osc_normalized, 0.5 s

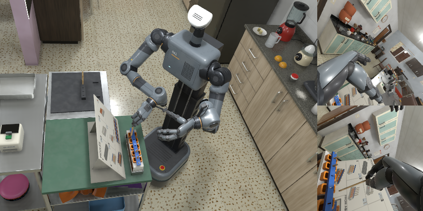R 516 16 1120, 56 -31 -77, 81 38 44, 0, tips 16 42 123, 24 54 125, 6 44 65, -13 42 58. L 555 217 1363, 34 -93 -16, -92 -36 14, 96, tips 17 13 122, 29 -106 123, 6 -107 125, -18 -107 121. Base. Camera 1258 572 2351, -58 -33 -75, -65 74 17

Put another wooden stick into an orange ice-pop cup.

[0.105, 0.330, -0.042, 0.007, 0.001, -0.006, 1.00, 0.000, 0.000, 0.000, 0.000, 0.000, 0.000, 0.000, 0.000, 0.000, 0.000, 0.000, 0.000, 0.000, 0.002, 0.000, 0.000, 0.000, 0.000, -1.00, 0.000, 0.000, 0.000, 0.000, 0.000, 0.000, 0.000, 0.000, 0.000, 0.000, 0.000, 0.000, 0.000, 0.000, 0.000]
